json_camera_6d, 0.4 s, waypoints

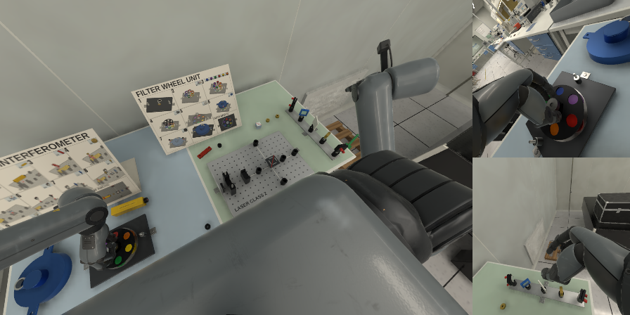R 414 -244 544, -26 -13 96, 92 -34 20, 19, tips 17 22 123, 26 71 125, 6 44 75, -13 40 66. L -424 305 530, -1 49 87, -3 -87 49, 34, tips 17 -21 123, 26 -71 124, 6 -72 124, -13 -40 62. Base. Head -28 60. Camera 672, 0 -49 -87
{"right": {"position": [0.414, -0.244, 0.544], "rotation": [-0.298, -0.932, -0.207, 0.919, -0.339, 0.203], "gripper": 0.019, "thumb": [0.017, 0.022, 0.123], "index": [0.026, 0.071, 0.125], "middle": [0.006, 0.044, 0.075], "ring": [-0.013, 0.040, 0.066]}, "left": {"position": [-0.424, 0.305, 0.530], "rotation": [-0.999, 0.024, -0.027, -0.034, -0.869, 0.493], "gripper": 0.034, "thumb": [0.017, -0.021, 0.123], "index": [0.026, -0.071, 0.124], "middle": [0.006, -0.072, 0.124], "ring": [-0.013, -0.040, 0.062]}, "base": [0.000, 0.000, 0.000], "head": [-0.493, 1.053]}

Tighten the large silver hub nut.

{"right": {"position": [0.414, -0.244, 0.544], "rotation": [-0.298, -0.932, -0.207, 0.919, -0.339, 0.203], "gripper": 0.019, "thumb": [0.017, 0.022, 0.123], "index": [0.025, 0.071, 0.125], "middle": [0.006, 0.044, 0.075], "ring": [-0.013, 0.040, 0.066]}, "left": {"position": [-0.424, 0.305, 0.529], "rotation": [-0.593, 0.701, -0.397, -0.805, -0.516, 0.292], "gripper": 0.034, "thumb": [0.017, -0.021, 0.124], "index": [0.026, -0.072, 0.124], "middle": [0.006, -0.072, 0.124], "ring": [-0.013, -0.040, 0.066]}, "base": [0.000, 0.000, 0.000], "head": [-0.493, 1.053]}
